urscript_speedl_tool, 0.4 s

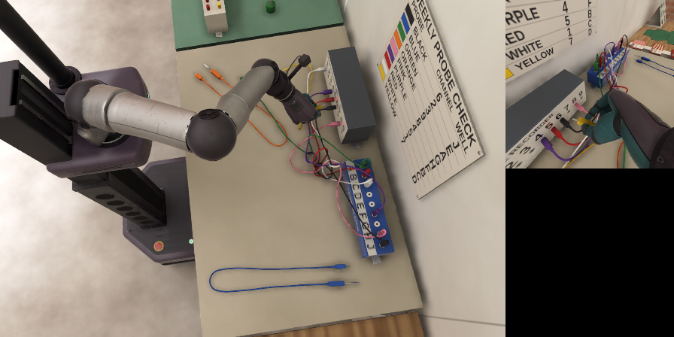R 141 1051 555, 44 82 37, 47 15 -87, 1, tips 15 35 124, 16 57 125, 7 45 63, -10 42 56, -22 42 51. Base. Camera 1168, -5 94 33, 100 5 0

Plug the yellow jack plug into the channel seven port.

speedl(in_tool([-0.009, 0.034, 0.111, -0.30, 0.08, 0.47]), a=5)
rq_move(255)
set_thumb([0.000, 0.000, 0.000])
set_index([0.000, 0.000, 0.000])
set_middle([0.000, 0.000, 0.000])
set_ring([0.000, 0.000, 0.000])
set_little([0.000, 0.000, 0.000])
set_base([0.000, 0.000, 0.000])
